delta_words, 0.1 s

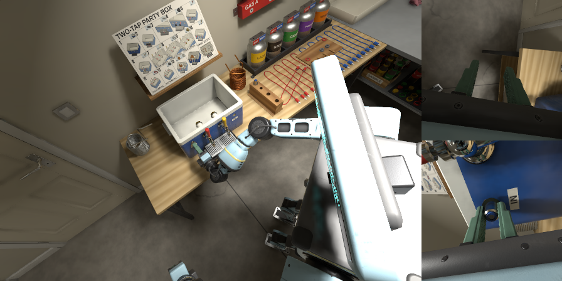R -232 920 460, -59 -3 80, -2 100 2, 20. L -239 772 -99, -48 87 12, -41 -34 85, 41. Base. Camera 1079, -14 87 46, 99 16 0

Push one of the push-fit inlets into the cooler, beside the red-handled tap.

R left 3 down 1 away 5 tipaway 0 close 20 L right 0 tipaway 0
